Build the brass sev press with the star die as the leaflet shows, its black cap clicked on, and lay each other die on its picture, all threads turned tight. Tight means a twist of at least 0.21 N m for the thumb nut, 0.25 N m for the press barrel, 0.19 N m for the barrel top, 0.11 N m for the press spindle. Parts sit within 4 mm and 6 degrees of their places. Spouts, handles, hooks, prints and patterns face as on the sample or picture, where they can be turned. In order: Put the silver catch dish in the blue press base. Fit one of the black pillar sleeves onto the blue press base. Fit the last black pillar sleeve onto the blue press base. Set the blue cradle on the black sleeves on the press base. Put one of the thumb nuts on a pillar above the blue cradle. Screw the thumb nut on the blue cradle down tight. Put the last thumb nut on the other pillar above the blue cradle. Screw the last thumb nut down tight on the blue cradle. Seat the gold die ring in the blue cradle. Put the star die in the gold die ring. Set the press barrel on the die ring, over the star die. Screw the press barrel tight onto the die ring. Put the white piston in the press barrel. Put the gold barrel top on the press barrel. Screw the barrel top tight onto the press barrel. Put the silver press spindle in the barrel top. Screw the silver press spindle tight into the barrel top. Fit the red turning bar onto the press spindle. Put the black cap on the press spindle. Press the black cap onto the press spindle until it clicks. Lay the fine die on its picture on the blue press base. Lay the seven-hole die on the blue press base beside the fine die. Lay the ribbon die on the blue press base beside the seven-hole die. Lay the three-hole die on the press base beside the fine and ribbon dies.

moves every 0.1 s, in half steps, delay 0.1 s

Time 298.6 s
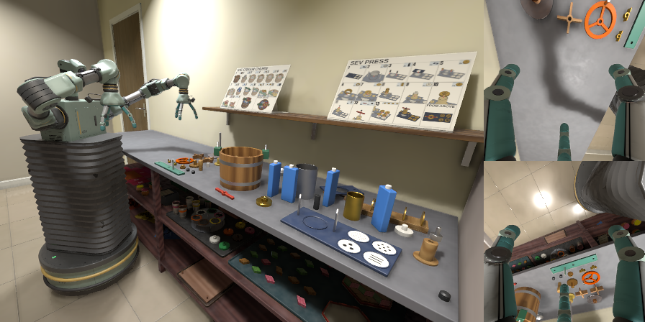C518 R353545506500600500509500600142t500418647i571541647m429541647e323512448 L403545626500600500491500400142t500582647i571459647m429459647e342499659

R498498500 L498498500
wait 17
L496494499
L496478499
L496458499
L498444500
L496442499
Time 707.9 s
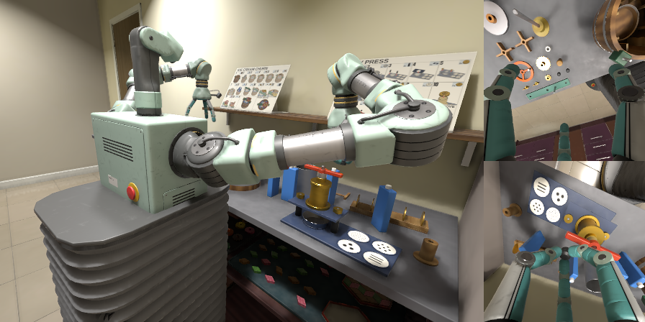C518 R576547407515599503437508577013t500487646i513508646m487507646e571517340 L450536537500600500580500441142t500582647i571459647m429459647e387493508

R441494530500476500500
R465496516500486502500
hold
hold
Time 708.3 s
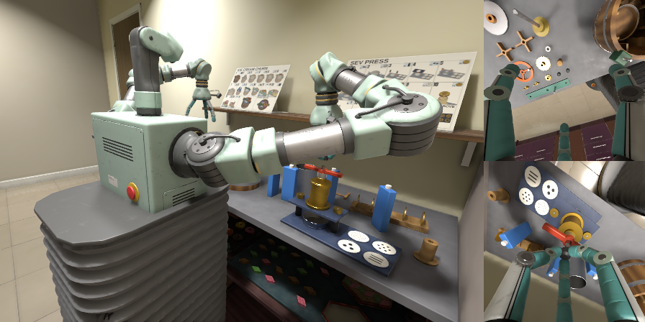C518 R567546412515599505427508567013t500487646i513508646m487507646e572515346 L450536537500600500580500441142t500582647i571459647m429459647e387493508

R498498500500500500500
hold
hold
hold
R497512497503500495500
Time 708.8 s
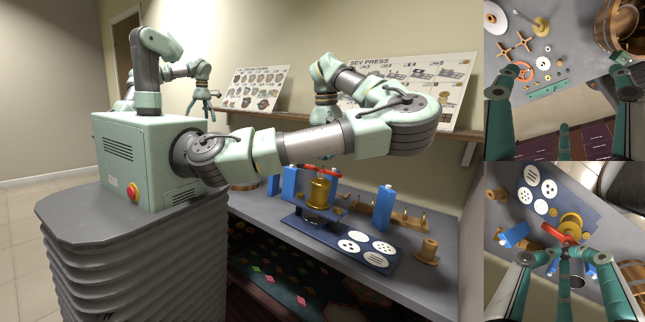C518 R566546412514599505426508567013t500487646i513508646m487507646e572515346 L450536537500600500580500441142t500582647i571459647m429459647e387493508

R497524495504500491500
R497530495504500491500
R497524497
R497518497
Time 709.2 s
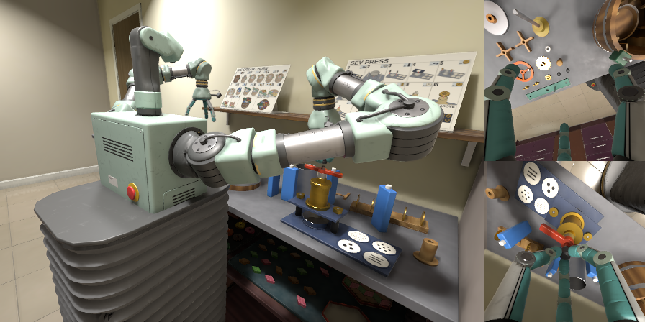C518 R566550412518598506427509567013t500487646i513508646m487507646e573517345 L450536537500600500580500441142t500582647i571459647m429459647e387493508

R498514498
hold
hold
hold
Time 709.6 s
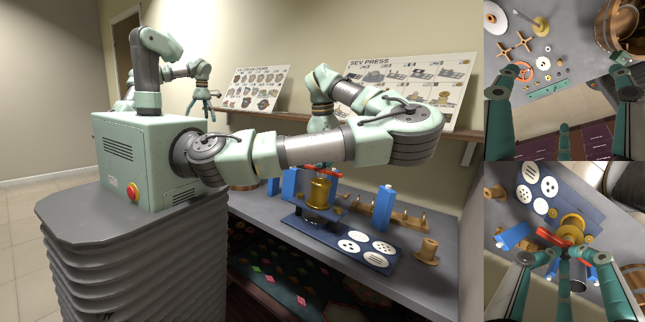C518 R566553412519598507427510567013t500486646i513508646m487507646e573519344 L450536537500600500580500441142t500582647i571459647m429459647e387493508

hold
Rt500505498i493497497m507496497
Rt500500499i500500501m501500500
Rt500498500i501501500m499501500
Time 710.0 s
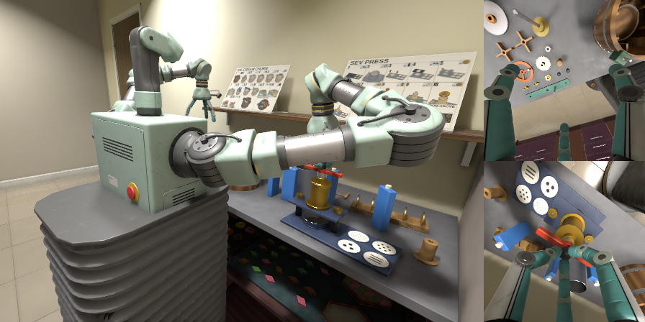C518 R566553412519598507427509567014t500486646i513508646m486507646e573519344 L450536537500600500580500441142t500582647i571459647m429459647e387493508

Rt500497500i502501500m498501500
Rt500497500i503502499m497502499
Rt500495500i504502500m496502500
Rm497502500
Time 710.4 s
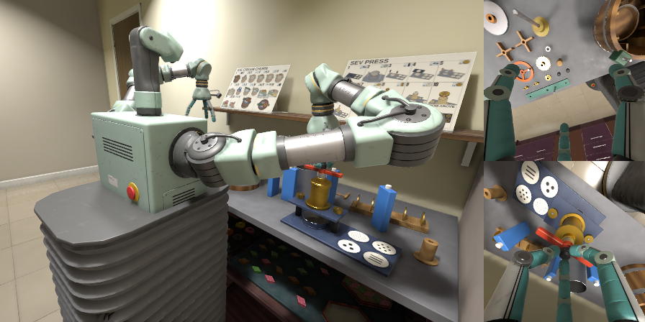C518 R566553412519598507427509567019t500483646i515509647m484509647e573519344 L450536537500600500580500441142t500582647i571459647m429459647e387493508

Rt500497500
hold
Rt500499500
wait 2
R500484498499500504500
R500474500498500509500
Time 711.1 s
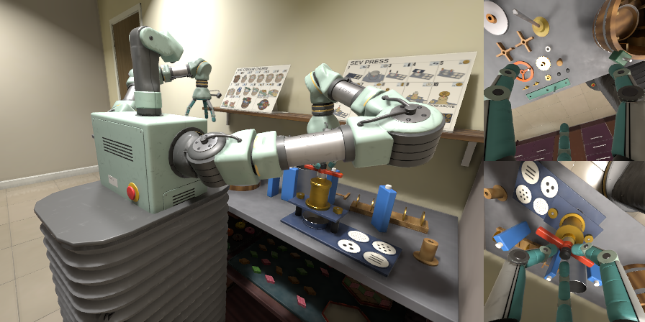C518 R566553412519598507427509567027t500478646i519511647m481511647e573519344 L450536537500600500580500441142t500582647i571459647m429459647e387493508

R502472500493500516500
R502480502491502523500
R502488502491502525500
R504492501493502522500
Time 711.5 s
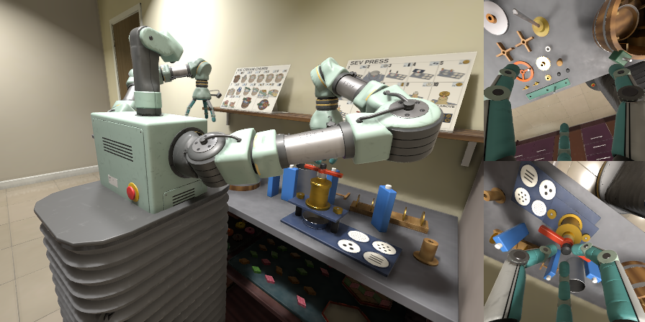C518 R567549412511599503426506567027t500478646i519511647m481511647e573517346 L450536537500600500580500441142t500582647i571459647m429459647e387493508

R502494500495500513500
R500496498497500507500
hold
hold
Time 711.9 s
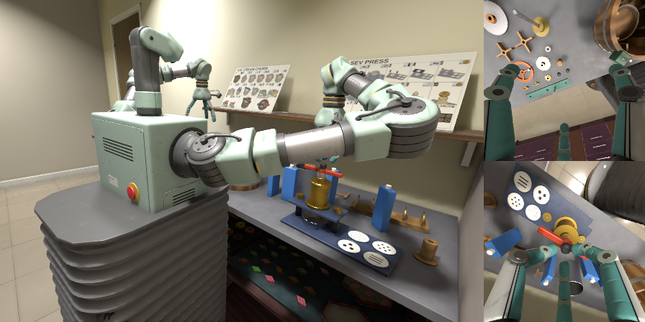C518 R567549412501600500426500568027t500478646i519511647m481511647e573516347 L450536537500600500580500441142t500582647i571459647m429459647e387493508

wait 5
R500498498
hold
hold
R498498498
hold
Rt500505500i496497500m505497500
hold
Ri495497500
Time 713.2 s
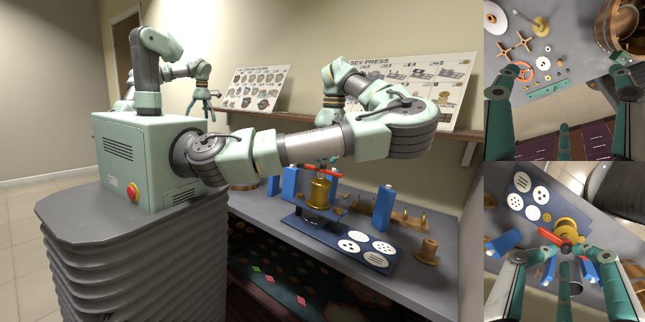C518 R567549412500600500426500568026t500479646i518510647m482510647e573517347 L450536537500600500580500441142t500582647i571459647m429459647e387493508

Rt500505500i495497500m505497500
Ri495498500m505497500
Rt500505500i495497500m505497500
Rt500505500i495497499m505497499
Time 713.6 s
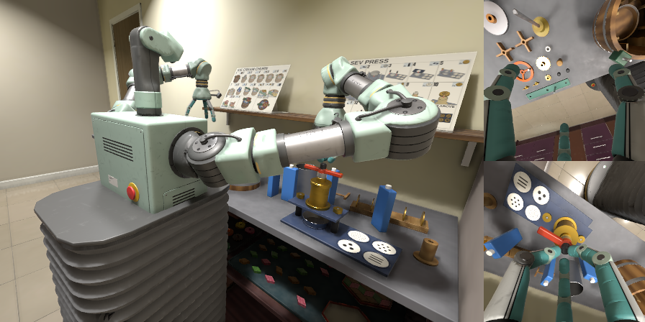C518 R567549412500600500426500568012t500486646i512507647m488507647e573517347 L450536537500600500580500441142t500582647i571459647m429459647e387493508

Rt500505500i495497499m505497499
Rt500505500i495497500m505497500
Rt500505500i496498500m504498500
Rt500502499i499500499m501499499
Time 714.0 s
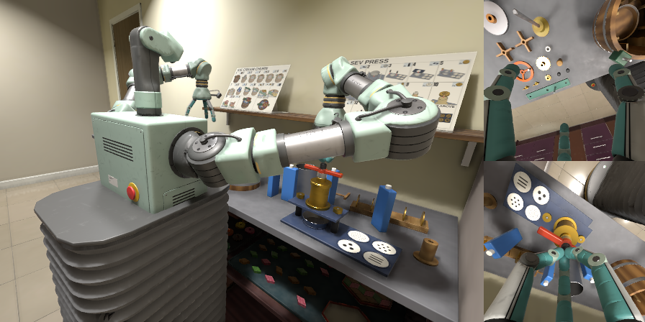C518 R567549412500600500426500568001t500491647i507504647m493504647e573517347 L450536537500600500580500441142t500582647i571459647m429459647e387493508

Rt500505498i494497497m506497497
hold
Rt500505498i494496497m506496497
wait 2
R498500498
R498508498
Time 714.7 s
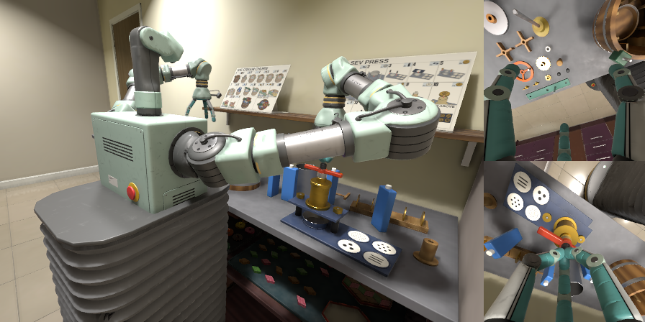C518 R567549412500600500426500568000t500493647i507504647m494504647e573517347 L450536537500600500580500441142t500582647i571459647m429459647e387493508

R498514498
R498518498
R498520498m506497497
R500526498
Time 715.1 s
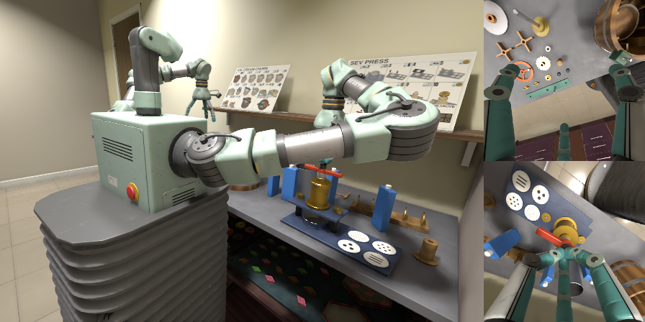C518 R567550412500600500426500568000t500492647i506503647m494503647e573517347 L449535537500600500580500441142t500582647i571459647m429459647e387493508

R501530496
R501536496i494499498m506499498
R503538495t500510495i489496494m512495494
R503538495t500521487i476489483m524489483
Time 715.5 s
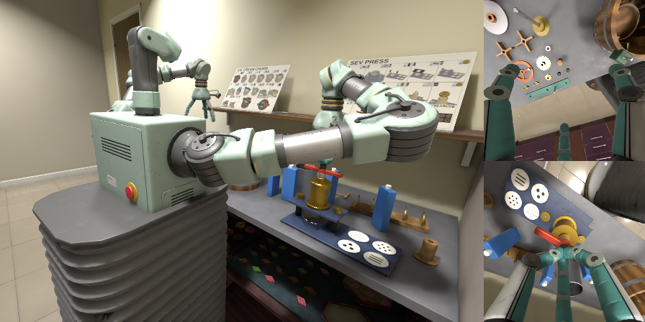C518 R566551412501600502426500568000t500491648i507501645m493501646e573518347 L449536537500600500580500441142t500582647i571459647m429459647e388493508

R505534493t500530479i466484470m534483470
R503524493t500528480i469484473m532484473
R503512493t500524484i473486479m527486479
R503504493t500520488i478489484m523489484
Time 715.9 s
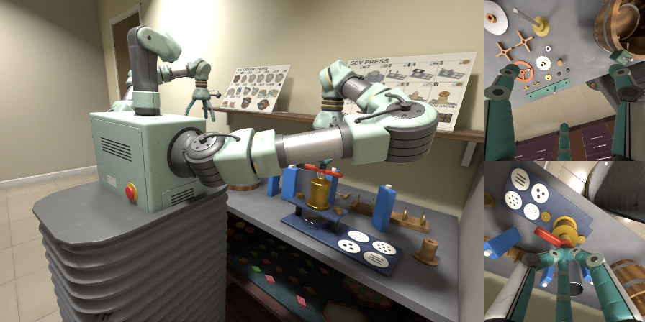C518 R567551412501600501426500568000t500493646i505501644m495501644e573518347 L449536537500600500580500441142t500582647i571459647m429459647e388493508

R501500494t500516491i482491489m519491489
hold
R499500496t500517491i480489487m520489487
Rt500518489i479489485m521489485
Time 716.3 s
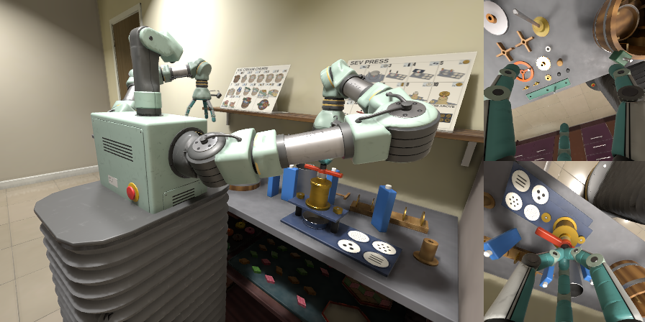C518 R567551412500600500426500568000t500493647i505502646m495502646e573518347 L450536537500600500580500441142t500582647i571459647m429459647e388493508

Ri478488484m522488484
Rt500519488i477488483m523488483
R507488496t500517490i480489486m520489486
R520464496502500498500t500505495i492496493m508496493
R542444497505498495500t500493499i506504499m494504499
R567434497510498492500t500488500i512507501m488507501
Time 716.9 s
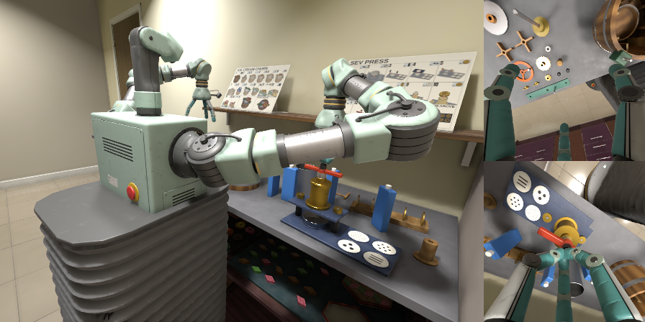C518 R568549412500600500426500568000t500492647i505502646m494502646e573517347 L450536537500600500580500441142t500582647i571459647m429459647e387493508

R591446496514496489500i511507502m489507502
R610468496517496484500
R620494496516496482500
R624516495518496482500i500501500m500501500
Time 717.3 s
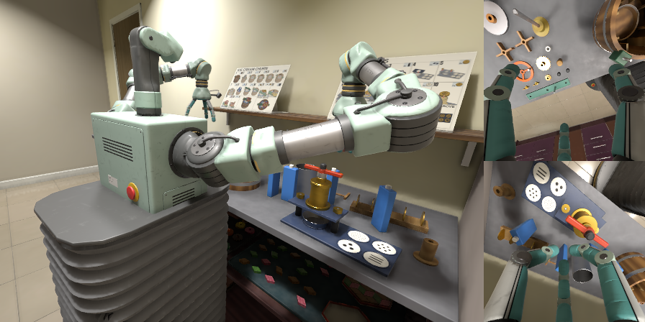C518 R582540412506600508425499566021t500481647i516509647m484509647e571513345 L450536537500600500580500441142t500582647i571459647m429459647e387493508

R622530495518496482500
R618538494518496482500t500501500
R614546497516496482500e506536489
R612550498516496482500
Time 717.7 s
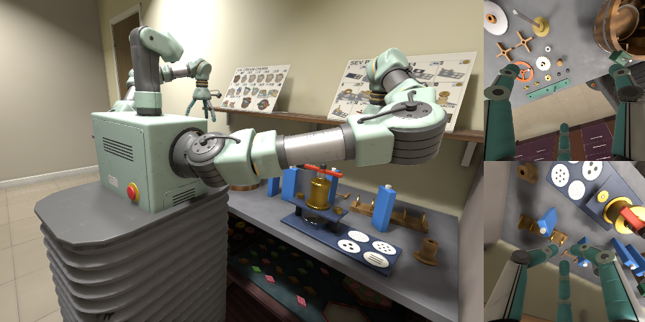C518 R604544411515597518423500564023t500481647i517510647m483510647e572519342 L450536537500600500580500441142t500582647i571459647m429459647e387493508

R608556498518496482500
R606562499519496484500
R602568500519496484500
R600572500519496485500
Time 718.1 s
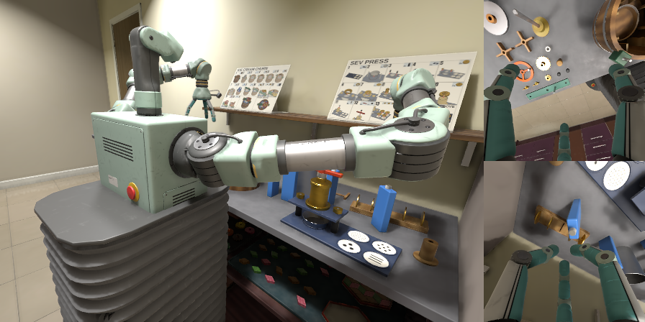C518 R624554411524593528422502562022t500481647i516510647m483510647e573525340 L450536537500600500580500441142t500582647i571459647m429459647e387493508

R595578501519496485500
R591582502519496485500
R581584505519498485500
R573582504518498488500
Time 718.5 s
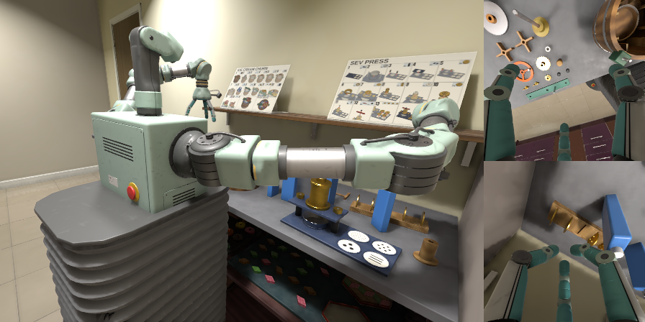C518 R640565412530588537420501560022t500481647i516510647m483510647e574532341 L450536537500600500580500441142t500582647i571459647m429459647e387493508

R559570505516498490500
R544556505513498493500
R529536502
hold
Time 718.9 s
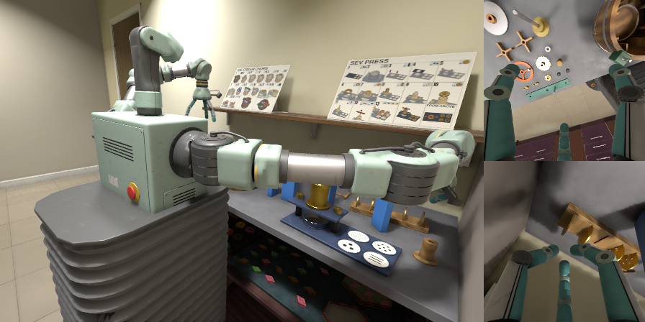C518 R654581412535581547419500559022t500481647i516510647m483510647e576538344 L450536537500600500580500441142t500582647i571459647m429459647e387493508

R502502502502500498500
hold
hold
hold
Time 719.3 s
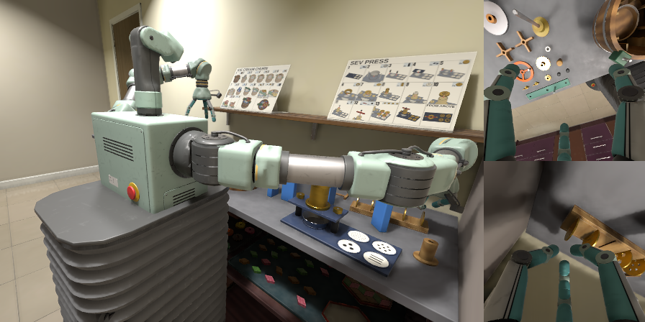C518 R656583413536580548419501559022t500481647i516510647m483510647e576539345 L450536537500600500580500441142t500582647i571459647m429459647e387493508

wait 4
R494494501
hold
hold
hold
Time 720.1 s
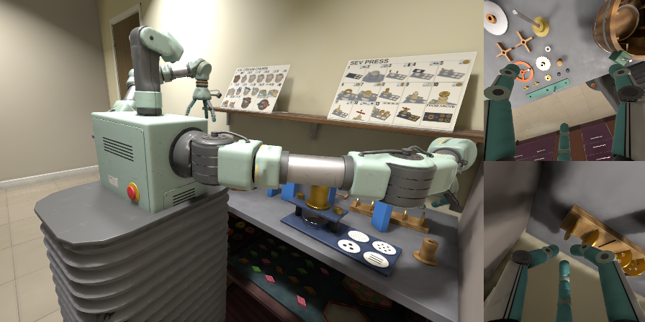C518 R656583413536580548419501559022t500481647i516510647m483510647e576539345 L450536537500600500580500441142t500582647i571459647m429459647e387493508

R494512501502498500500
R493530504502498502500
R493548504
R494554501
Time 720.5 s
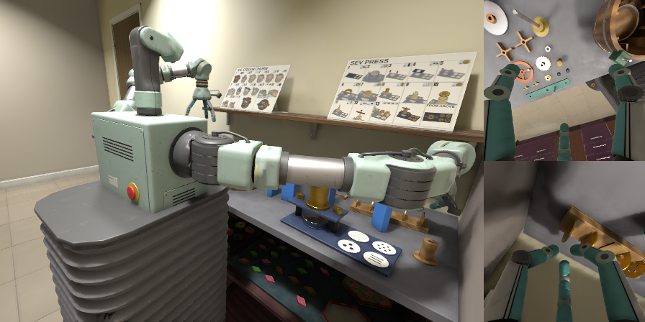C518 R655586413535580549419500558022t500481647i516510647m483510647e576540345 L450536537500600500580500441142t500582647i571459647m429459647e387493508

R496548501500498500500
R498536498
R498520498
hold
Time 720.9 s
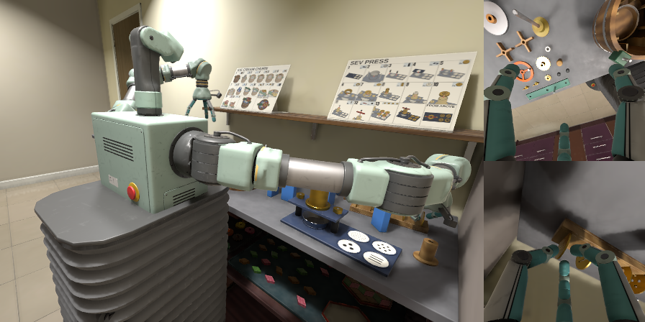C518 R655595413534580549418499558022t500481647i516510647m483510647e576544345 L450536537500600500580500441142t500582647i571459647m429459647e387493508

hold
hold
Rt500505500i496498500m504498500
Ri496497500m505497500
Rt500505500i496497500
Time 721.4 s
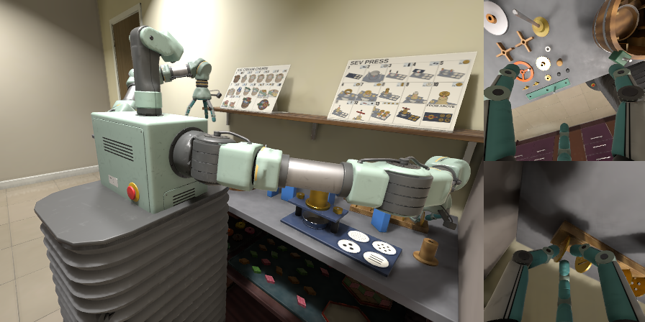C518 R655596413534580550418499558018t500484647i515509647m485509647e576544345 L450536537500600500580500441142t500582647i571459647m429459647e387493508

Rt500505500i495497500m505497500
Rt500505500i495497500m505497500
Rt500505500i495497500m505497500
Rt500500499i495497500m505497500
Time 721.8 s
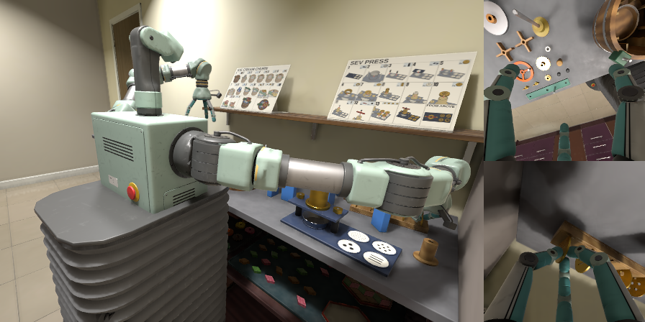C518 R655596413534580549418499558007t500489647i510506647m490506647e576544345 L450536537500600500580500441142t500582647i571459647m429459647e387493508

Rt500500499i499499499m506496499
Rt500507497i494496496m506495496
Rt500513494i489493492m510493492
Rt500517492i484490489m514491489
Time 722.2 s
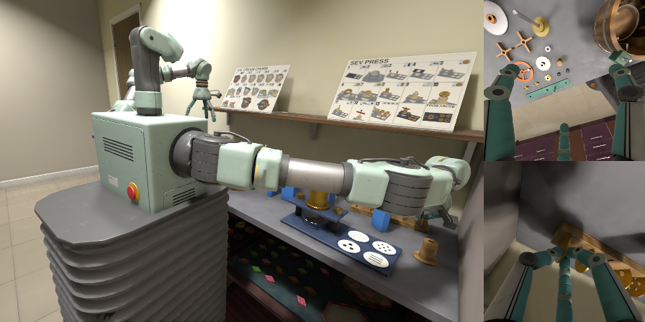C518 R655596413534580550418499558002t500489647i507504646m494504647e576544345 L450536537500600500580500441142t500582647i571459647m429459647e387493508

Ri485490490
Ri486490490m513490490
Rt500514493m513489490
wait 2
R496476499
R494454499500500498500
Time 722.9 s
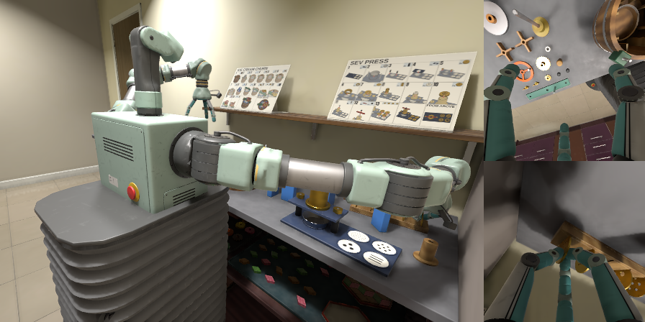C518 R655596413534580549418500558000t500491647i506504646m494505646e576544345 L450536537500600500580500441142t500582647i571459647m429459647e387493508

R487428497499498496500t500514492i487489490m512489490
R477414491496494493500
R461402480491486488500
R444396469486476483500
